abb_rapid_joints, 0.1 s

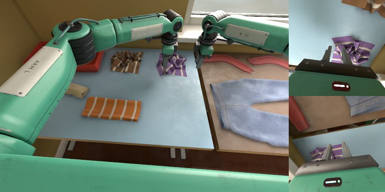R joints 93 34 -103 76 -86 79 -48, 707 -231 86, 1 0 -100, -100 0 -1, 34. L joints 88 0 -96 55 92 -84 -35, 701 -62 85, 0 0 -100, 100 0 0, 34. Torso joints 552. Base. Head 4 54. Camera 130 4 573, 58 4 -81, 7 -100 0
T_ROB_R: MoveAbsJ [92.5,33.7,-102.5,75.6,-85.7,79.3,-48.4], vmax, fine, tool0;
T_ROB_R: g_MoveTo 34.4;
T_ROB_L: MoveAbsJ [87.9,-0.1,-96.0,55.0,91.5,-83.9,-34.9], vmax, fine, tool0;
T_ROB_L: g_MoveTo 34.5;
Set_torso [552.0];
Set_base [0.0,0.0,0.0];
Set_head [4.1,54.0];

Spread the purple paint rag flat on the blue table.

T_ROB_L: MoveAbsJ [87.7,-0.1,-96.1,54.9,91.4,-83.8,-34.0], vmax, fine, tool0;
